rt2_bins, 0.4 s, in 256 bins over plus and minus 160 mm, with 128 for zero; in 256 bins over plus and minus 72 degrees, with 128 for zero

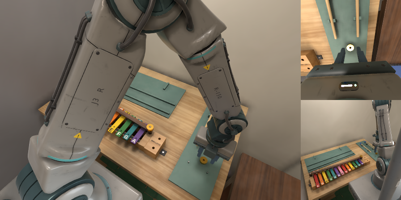R 391 -243 870, -1 0 -100, 0 -100 0, 36. Camera 67 -213 1436, 58 36 -73, 53 -85 1

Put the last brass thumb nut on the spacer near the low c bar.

0 127 130 115 129 128 128 171
